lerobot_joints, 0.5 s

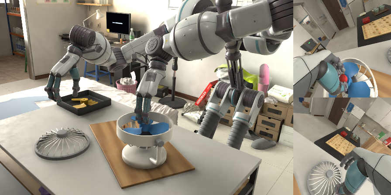R joints 72 42 -33 103 43 -84 28, 804 -262 202, 1 0 -100, 99 11 1, 62, tips 21 17 153, 34 99 155, 9 99 154. L joints 131 30 -116 119 61 -87 127, 668 58 180, 1 -2 -100, -83 -55 0, 33, tips 22 -31 153, 34 -85 154, 8 -85 154. Torso joints 449. Camera 1283 684 586, -66 -66 -36, -72 70 3
{"right_j1.pos": 72.3, "right_j2.pos": 42.3, "right_j3.pos": -33.3, "right_j4.pos": 103.2, "right_j5.pos": 43.2, "right_j6.pos": -84.2, "right_j7.pos": 28.1, "right_grip.pos": 52, "right_thumb_x.pos": 21.4, "right_thumb_y.pos": 16.5, "right_thumb_z.pos": 153.2, "right_index_x.pos": 33.6, "right_index_y.pos": 98.9, "right_index_z.pos": 154.7, "right_middle_x.pos": 9.0, "right_middle_y.pos": 98.9, "right_middle_z.pos": 154.3, "left_j1.pos": 131.4, "left_j2.pos": 29.7, "left_j3.pos": -116.1, "left_j4.pos": 118.8, "left_j5.pos": 61.0, "left_j6.pos": -87.3, "left_j7.pos": 126.5, "left_grip.pos": 28, "left_thumb_x.pos": 21.9, "left_thumb_y.pos": -31.1, "left_thumb_z.pos": 153.2, "left_index_x.pos": 33.6, "left_index_y.pos": -85.0, "left_index_z.pos": 154.5, "left_middle_x.pos": 8.5, "left_middle_y.pos": -85.0, "left_middle_z.pos": 154.5, "t1.pos": 448.9}

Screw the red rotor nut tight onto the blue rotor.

{"right_j1.pos": 72.2, "right_j2.pos": 42.3, "right_j3.pos": -33.3, "right_j4.pos": 103.4, "right_j5.pos": 43.2, "right_j6.pos": -84.3, "right_j7.pos": 28.2, "right_grip.pos": 52, "right_thumb_x.pos": 21.6, "right_thumb_y.pos": 16.2, "right_thumb_z.pos": 153.2, "right_index_x.pos": 33.6, "right_index_y.pos": 99.1, "right_index_z.pos": 154.7, "right_middle_x.pos": 9.0, "right_middle_y.pos": 99.0, "right_middle_z.pos": 154.3, "left_j1.pos": 130.9, "left_j2.pos": 18.7, "left_j3.pos": -116.4, "left_j4.pos": 102.6, "left_j5.pos": 90.8, "left_j6.pos": -102.2, "left_j7.pos": 166.5, "left_grip.pos": 28, "left_thumb_x.pos": 21.7, "left_thumb_y.pos": -31.2, "left_thumb_z.pos": 153.2, "left_index_x.pos": 33.7, "left_index_y.pos": -85.4, "left_index_z.pos": 154.7, "left_middle_x.pos": 8.5, "left_middle_y.pos": -84.5, "left_middle_z.pos": 154.4, "t1.pos": 449.2}
